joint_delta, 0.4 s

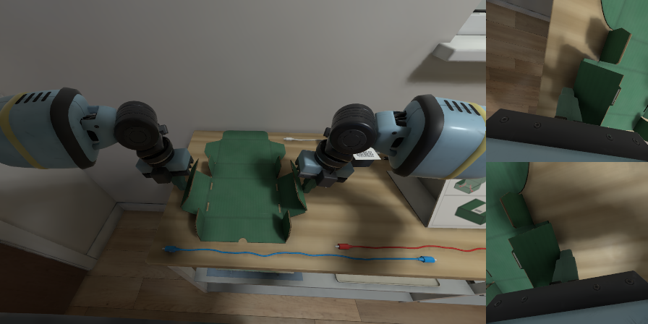R joints 127 43 -100 111 91 -75 69, 495 -160 52, 4 12 -99, -2 -99 -13, 0. L joints 132 46 -106 112 93 -71 66, 491 182 52, 4 -13 -99, 1 -99 14, 0. Torso joints 313. Base. Camera 222 3 452, 67 3 -74, 4 -100 0

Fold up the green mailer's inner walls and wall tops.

R478476529472541530478500 L482477523477550534478500 T503
